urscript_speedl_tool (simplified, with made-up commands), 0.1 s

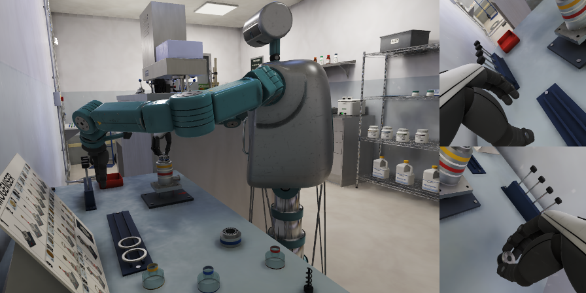R -268 257 1306, 0 100 0, -74 0 -67, 16, tips 16 32 124, 24 63 125, 6 62 125. L -358 240 836, 0 100 0, 45 0 -90, 52, tips 15 -13 125, 24 -80 126, 7 -80 126. Base. Camera 393, -1 18 98, 100 3 0

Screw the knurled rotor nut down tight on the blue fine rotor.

right: speedl(in_tool([0.180, 0.140, -0.126, -0.04, -0.01, -1.00]), a=5)
right: rq_move(253)
right: set_thumb([0.000, 0.000, 0.000])
right: set_index([0.000, 0.000, 0.000])
right: set_middle([0.000, 0.000, 0.000])
left: speedl(in_tool([0.000, 0.000, 0.000, 0.00, 0.00, 0.00]), a=5)
left: rq_move(116)
left: set_thumb([0.000, 0.000, 0.000])
left: set_index([0.000, 0.000, 0.000])
left: set_middle([0.000, 0.000, 0.000])
set_base([0.000, 0.000, 0.00])
